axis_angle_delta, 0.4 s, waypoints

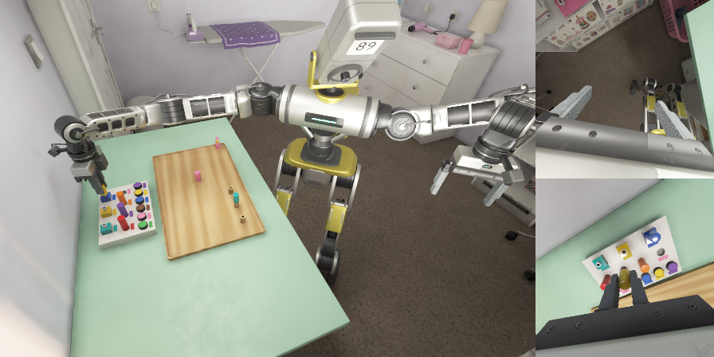R 441 -611 153, 0 1 -100, -90 -44 -1, 19. L 282 372 297, 0 0 -100, 0 -100 0, 110. Base. Camera 901 56 781, -71 -21 -67, -30 95 3

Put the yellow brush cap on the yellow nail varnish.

right position: 0.8 -2.2 -3.7; rotation: -0.13 0.01 0.99 4.6; gripper: 0.0
left rotation: 0.47 0.88 0.08 0.1
base: 0.0 0.0 0.0
